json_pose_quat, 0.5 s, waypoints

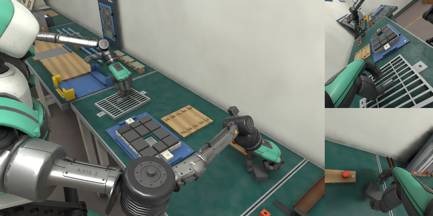R 715 -272 39, 2 0 -100, 94 -34 2, 52, tips 15 13 125, 24 81 125, 6 81 126, -10 40 66, -21 39 59. L 431 322 56, 2 -6 -100, -35 94 -6, 19, tips 15 -30 125, 24 -64 125, 7 -64 126, -10 -40 66, -22 -39 60. Base. Camera 215 -658 670, 32 75 -58, 92 -40 -2
{"right": {"position": [0.715, -0.272, 0.039], "rotation": [0.007, 0.819, 0.573, 0.009], "gripper": 0.052, "thumb": [0.015, 0.013, 0.125], "index": [0.024, 0.081, 0.125], "middle": [0.006, 0.081, 0.126], "ring": [-0.010, 0.040, 0.066], "little": [-0.021, 0.039, 0.059]}, "left": {"position": [0.431, 0.322, 0.056], "rotation": [0.002, -0.177, 0.984, -0.032], "gripper": 0.019, "thumb": [0.015, -0.030, 0.125], "index": [0.024, -0.064, 0.125], "middle": [0.007, -0.064, 0.126], "ring": [-0.010, -0.040, 0.066], "little": [-0.022, -0.039, 0.060]}, "base": [0.000, 0.000, 0.000]}

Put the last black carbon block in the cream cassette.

{"right": {"position": [0.716, -0.272, 0.027], "rotation": [0.006, 0.819, 0.573, 0.011], "thumb": [0.015, 0.014, 0.125], "middle": [0.006, 0.080, 0.126], "ring": [-0.010, 0.040, 0.067], "little": [-0.021, 0.038, 0.060]}, "left": {"position": [0.431, 0.322, 0.057], "thumb": [0.015, -0.029, 0.124], "little": [-0.021, -0.039, 0.060]}}
